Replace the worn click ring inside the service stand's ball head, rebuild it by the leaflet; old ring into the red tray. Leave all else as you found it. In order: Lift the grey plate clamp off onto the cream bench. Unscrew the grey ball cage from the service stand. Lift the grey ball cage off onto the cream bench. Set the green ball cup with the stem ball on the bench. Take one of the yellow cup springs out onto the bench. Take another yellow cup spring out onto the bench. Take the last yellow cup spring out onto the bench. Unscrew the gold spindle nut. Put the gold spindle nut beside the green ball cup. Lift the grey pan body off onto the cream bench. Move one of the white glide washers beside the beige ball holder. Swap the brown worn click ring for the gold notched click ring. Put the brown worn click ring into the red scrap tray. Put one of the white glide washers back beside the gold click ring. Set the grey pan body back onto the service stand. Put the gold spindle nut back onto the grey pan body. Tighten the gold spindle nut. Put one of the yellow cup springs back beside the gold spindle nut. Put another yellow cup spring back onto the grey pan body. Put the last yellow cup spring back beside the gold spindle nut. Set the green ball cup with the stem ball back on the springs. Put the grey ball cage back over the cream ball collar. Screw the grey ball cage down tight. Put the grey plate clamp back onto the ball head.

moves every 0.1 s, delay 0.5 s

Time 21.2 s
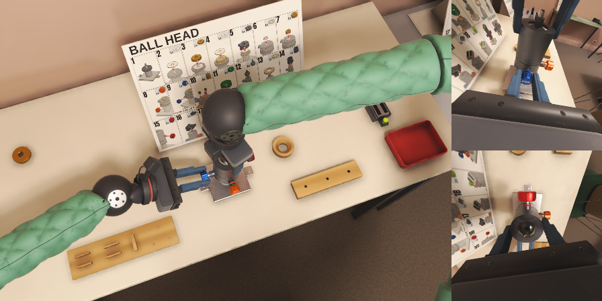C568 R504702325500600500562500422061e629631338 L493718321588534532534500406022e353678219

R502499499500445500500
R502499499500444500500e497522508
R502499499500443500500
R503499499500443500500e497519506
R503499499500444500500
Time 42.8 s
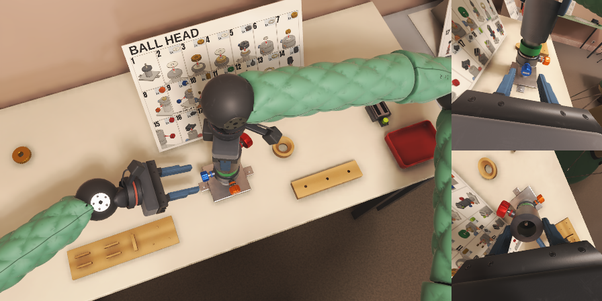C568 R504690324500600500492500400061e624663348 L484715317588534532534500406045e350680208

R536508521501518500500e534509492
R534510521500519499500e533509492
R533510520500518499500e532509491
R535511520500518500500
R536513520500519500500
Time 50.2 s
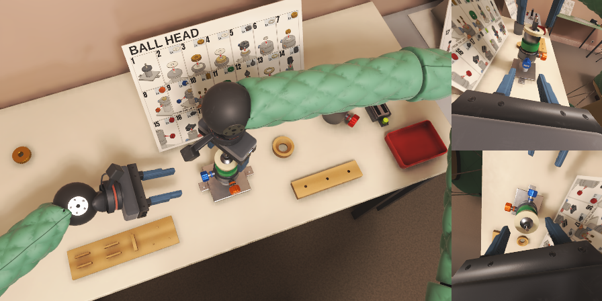C568 R504698325500600500424500564073e628656346 L476712315588534532534500406045e349681199

R501501499500500500467e498503501
R501499499
hold
hold
hold
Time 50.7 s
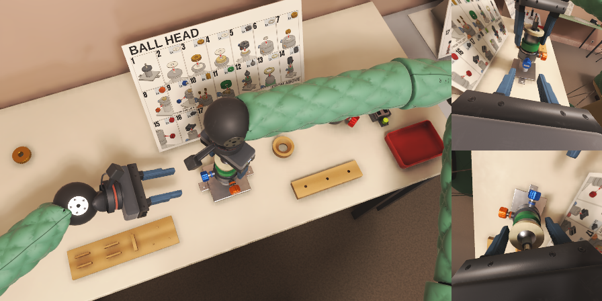C568 R504711325500600500424500564073e628662348 L476712315588534532534500406045e349681199

hold
R501494499
R502490500
R504488501
R508489502
R516492506
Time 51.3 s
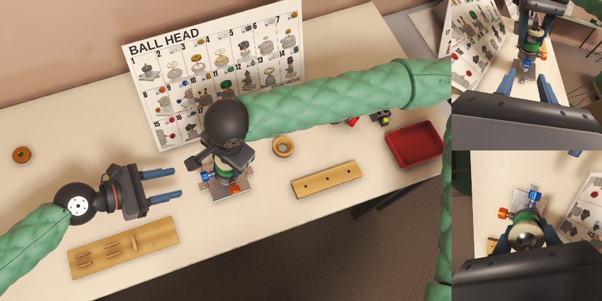C568 R504711325500600500424500564053e628662348 L476712315588534532534500406045e349681199

R524497510
R531502513
R536506515e535510491
R537508516e537508489
R537509517
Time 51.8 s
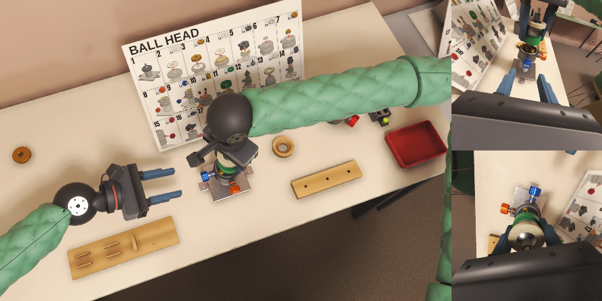C568 R507707326500600500423500564053e630661347 L476712315588534532534500406045e349681199

R536510516
R536512515
R536513515
R536513516e531512485
R535514516e531509484
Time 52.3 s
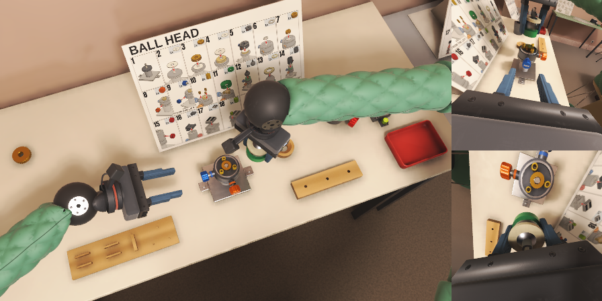C568 R524710334500600500424500564053e648664342 L476712315588534532534500406045e349681199

R534515515
R534517515
R532520514
R522522509
R511523504
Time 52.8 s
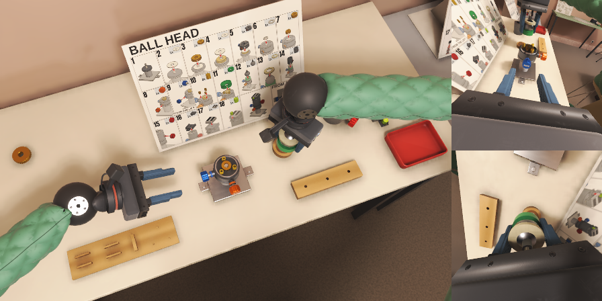C568 R543718343500600500423500564053e667671334 L476712315588534532534500406045e349681199

R505519502
R502514500
R500510499
R500507499
Re498501502
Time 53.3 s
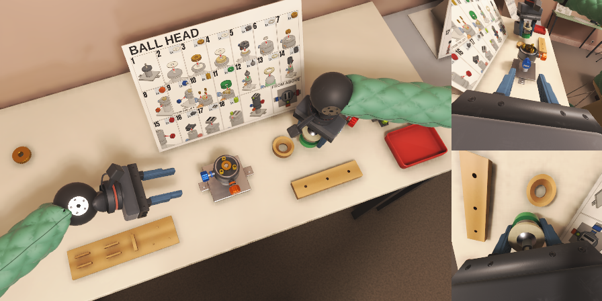C568 R558730350500600499423500564053e681677325 L476712315588534532534500406045e349681199

R501500499500500500513
hold
hold
hold
hold
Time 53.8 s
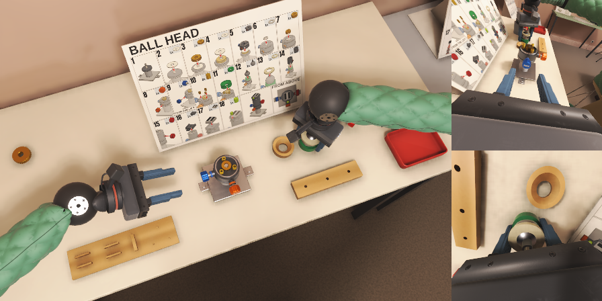C568 R559737351500600500424500564053e682681325 L476712315588534532534500406045e349681199

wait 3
R500499499
hold
R500499499
hold
hold
R501487499
R501472499
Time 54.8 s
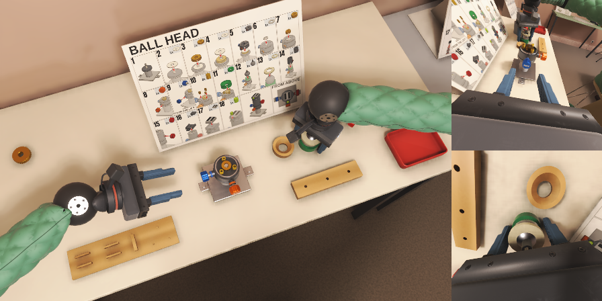C568 R559737351500600500423500564066e682681325 L476712315588534532534500406045e349680199

R501455499e498483501
R498446498500502500500e494478503
R481449489500512500500e480475512
R463462480500522500500
R451472473500529500500
R448480471500532500460e451480526
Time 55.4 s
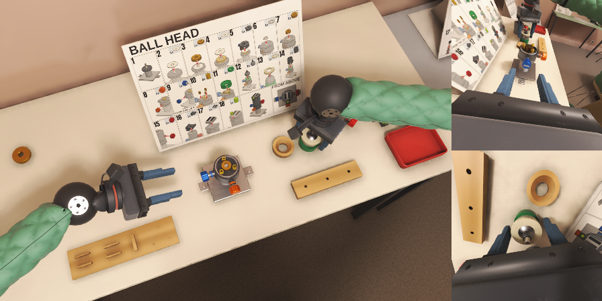C568 R559729350500600500423500564066e682679325 L476712315588534532534500406045e349680199

R447484470500533500460e447480525
R447488469500534500460e445482523
R446492469500534501473e442482520
R449497471499532501500e445484516
R464504479499523501500
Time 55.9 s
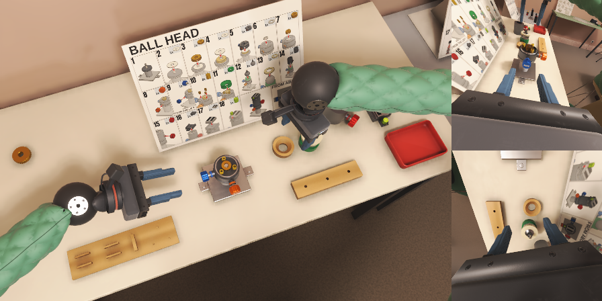C568 R541708341500600500451500587066e669666332 L476712315588534532534500406045e349681199

R482510488500513501500
R494508495500506501500
hold
R501500499
R500499499500500500500
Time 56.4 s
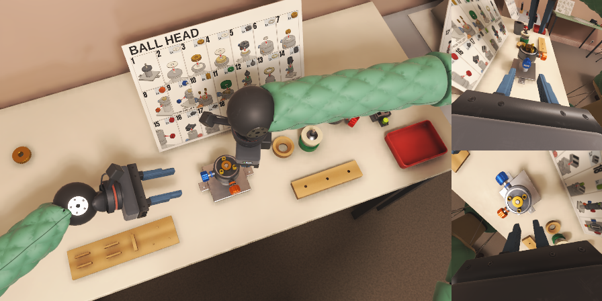C568 R513704326501600500509500600026e639654343 L476712315589534532534500406045e349681199

R500499499
hold
hold
hold
hold
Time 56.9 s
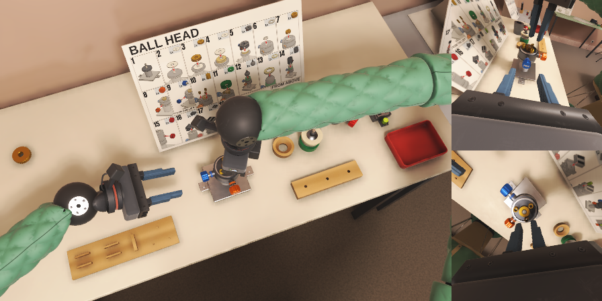C568 R509707324500600500517500598018e634654344 L476712315588534532534500406045e349681199

R502505500
R502511500
R502511500
R502509499
R501505499
R501501499500500500490
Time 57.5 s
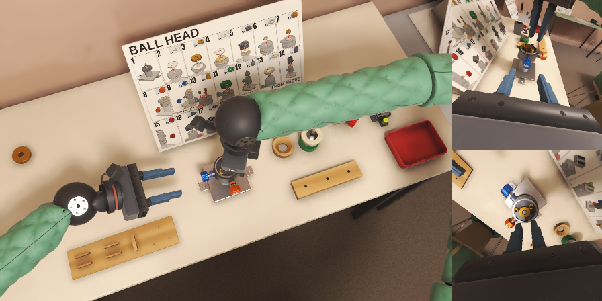C568 R509707324500600500517500598018e634654345 L476712315588534532534500406045e349681199

hold
hold
hold
hold
hold
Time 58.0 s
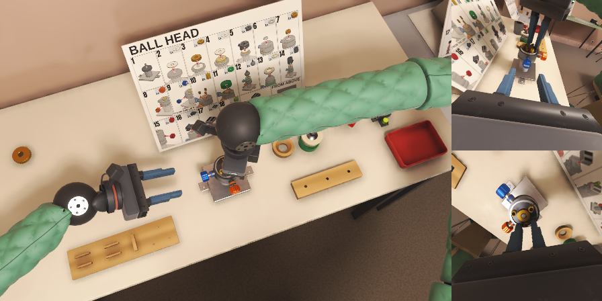C568 R510713324500600500518500598018e634657345 L476712315588534532534500406045e349681199

R501493499
R502488499
R507486497
R513490495
R523504491e518503495
R531521489
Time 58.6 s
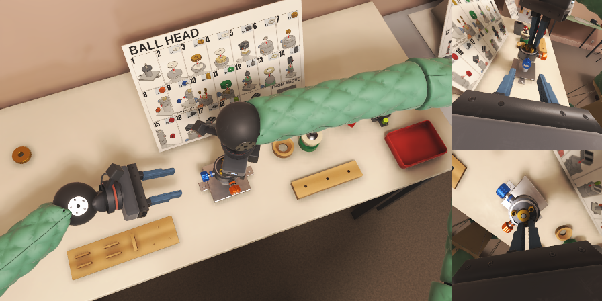C568 R510713324500600500518500598009e634657345 L476712315588534532534500406045e349681199

R533531488
R529536489
R520536492
R512534495e508520500
R506527497e501514501
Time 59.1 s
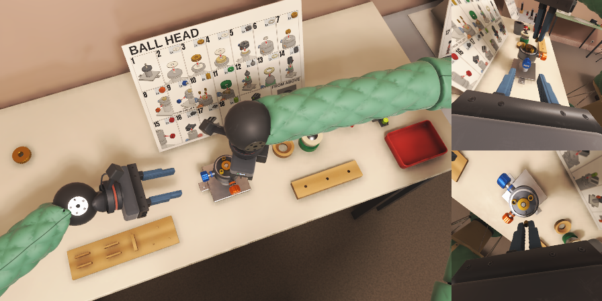C568 R515710322500600500518500598009e639656343 L476712315588534532534500406045e349681199

R502518498
R501512499
R501508500
R501503500
R501500499500500500512
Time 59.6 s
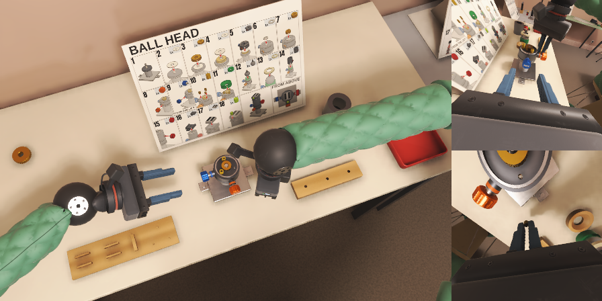C568 R528729317500600500517500598009e651667341 L476712315588534532534500406045e349681199

hold
hold
hold
hold
hold
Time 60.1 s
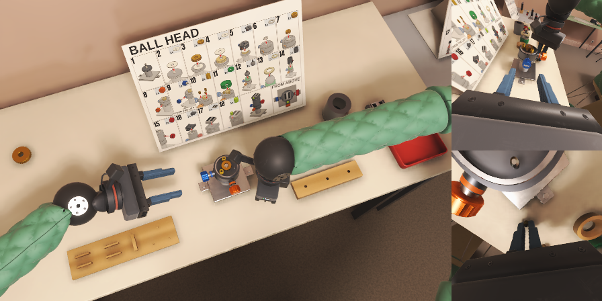C568 R528736317500600500517500598009e651670341 L476712315588534532534500406045e349681199

R501487500
R500474500500502500497
R494460503501509500500
R486452507500517500500e485472501
R474453512500530500500
R465460517500541500500
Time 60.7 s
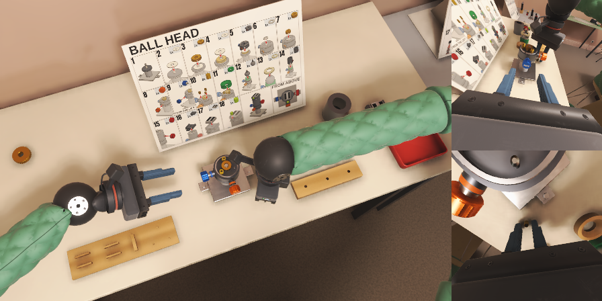C568 R528735317500600499517500598021e651670342 L476712315588534532534500406045e349681199

R460471520500546500500
R462483519500545500500e462480506
R469494516500538501500
R479506510501527501500
R490512505501514500500
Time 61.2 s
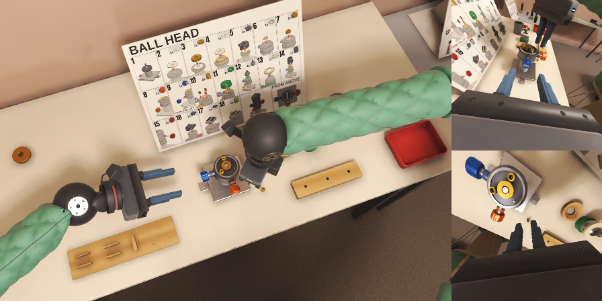C568 R519713321500600500551500586018e645658342 L476712314588534532534500406045e349681199

R497512501
R501507499500500501500
R502502499500500501490
hold
hold
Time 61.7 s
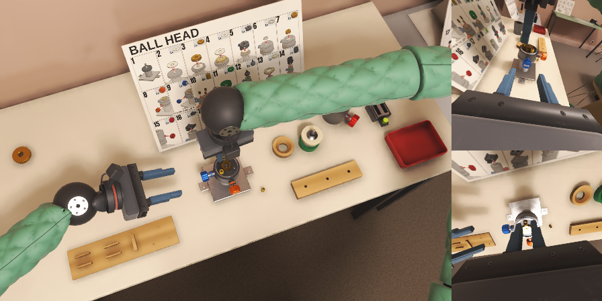C568 R502710330501600500594500535018e628649344 L476712315588534532534500406045e349681199

hold
hold
hold
R501494499
R502488499
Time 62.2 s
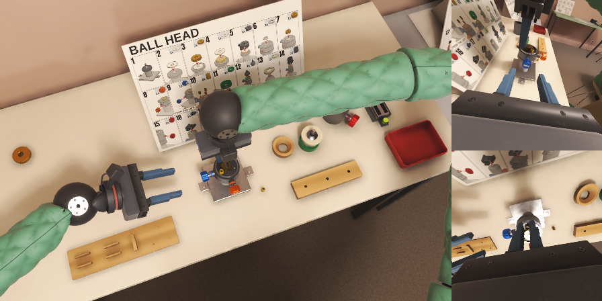C568 R502713330500600500594500534009e627650345 L476712315588534532534500406045e349681199

R505483500
R512483500
R525495501
R538509501e534510494
R543519502e539513492
R542523502
R539529501
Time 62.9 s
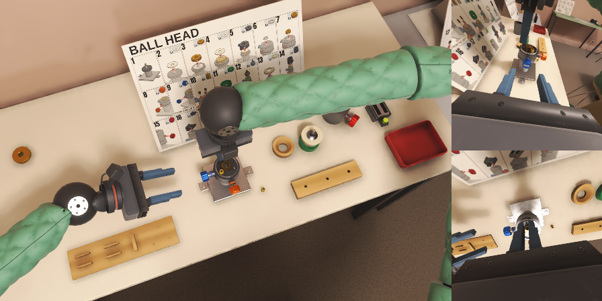C568 R503709330500600500594500534009e628649344 L476712315588534532534500406045e349681199

R534531501
R525533501
R515533500e511518499
R506526499
R502518500
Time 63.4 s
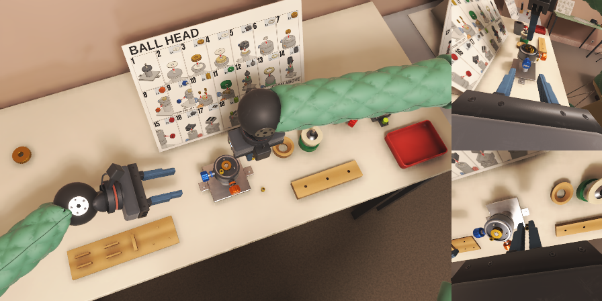C568 R522714331500600500594500534009e647653340 L476712315588534532534500406045e349681199

R501511499
R501507499
hold
R501500500500500500512
hold
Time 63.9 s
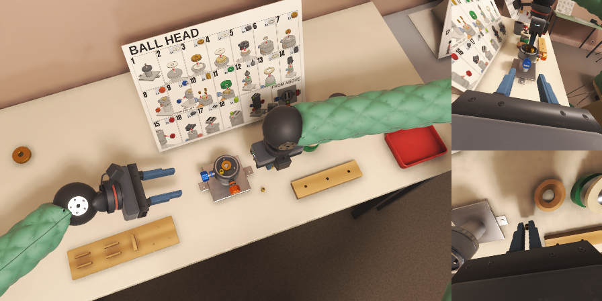C568 R532732332500600500594500534009e658663338 L476712315588534532534500406045e349681199

hold
R501499499
hold
hold
R501487499
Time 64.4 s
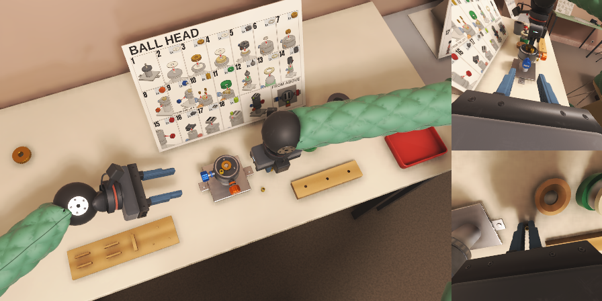C568 R533736332500600500594500534009e657665338 L476712315588534532534500406045e349681199

R499474499500502500497
R492460496500509500500e490480501
R482452493500517500500e480471503
R468453488500529500500
R459463484500539500500
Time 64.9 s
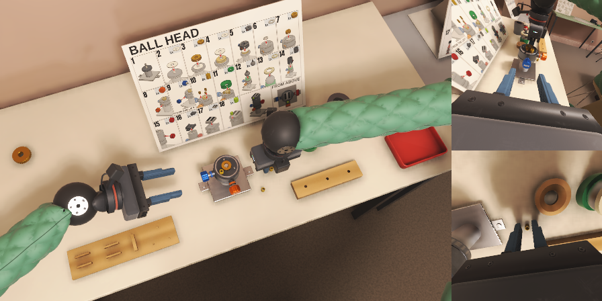C568 R533735332500600500594500534021e657665338 L476712315588534532534500406045e349681199

R454472483500544500500e449471510
R454481483500545500500e449473508
R462494485500538500500e455482506
R472506489500528501500
R486511494500515501500
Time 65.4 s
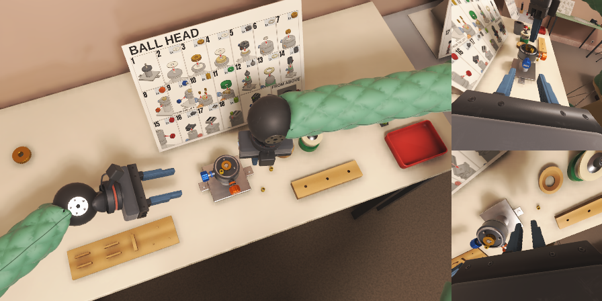C568 R522714328500600500600500499018e649652339 L476712314588534532534500406045e349681199

R497512497500505501500
R502507499
R502502500500500500490
hold
hold
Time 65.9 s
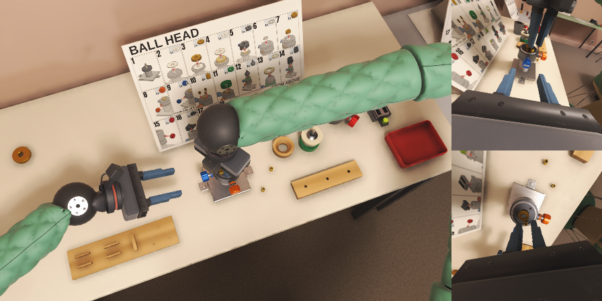C568 R501710321500600500577500437018e625639342 L476712315589534532534500406045e349681199

hold
R501498499
hold
R501499499500500501497
hold
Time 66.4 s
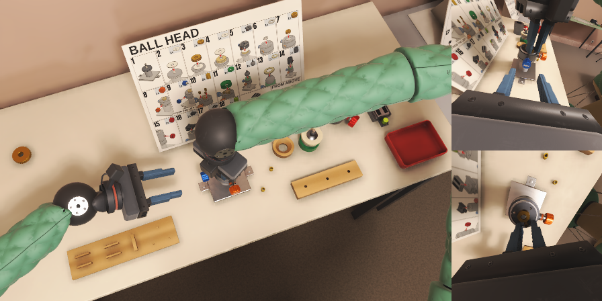C568 R500713321500600500576500435010e623641343 L476712315588534532534500406045e349681199

R501499499500500500500
R501498499
R501494499
R502488499
R507484498
R515484496
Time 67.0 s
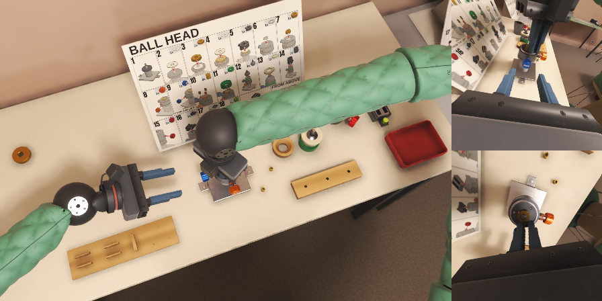C568 R500713321500600500576500435009e624641343 L476712315588534532534500406045e349681199

R528495492
R540508489e534507494
R545517488e538511493
R545522487
R543526488
